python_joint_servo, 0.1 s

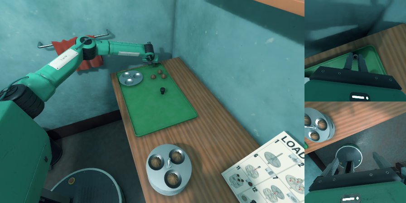R joints 124 51 -96 118 -62 98 -112, 451 -217 302, 0 0 -100, 0 -100 0, 110. L joints 96 64 -118 55 -106 60 72, 646 793 32, 17 50 -85, 94 -33 -1, 17. Torso joints 526. Base. Camera 517 -195 706, 7 66 -74, 99 -16 -4
right.servo_j([2.161, 0.894, -1.681, 2.062, -1.080, 1.706, -1.960])
right.gripper.move(0.110)
left.servo_j([1.674, 1.110, -2.068, 0.967, -1.848, 1.040, 1.265])
left.gripper.move(0.017)
torso.move(0.526)
base.move(0.000, 0.000, 0.000)

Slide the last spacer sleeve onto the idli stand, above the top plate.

right.servo_j([2.161, 0.895, -1.680, 2.064, -1.080, 1.706, -1.960])
left.servo_j([1.721, 1.132, -2.057, 1.002, -1.863, 1.080, 1.240])
left.gripper.move(0.010)
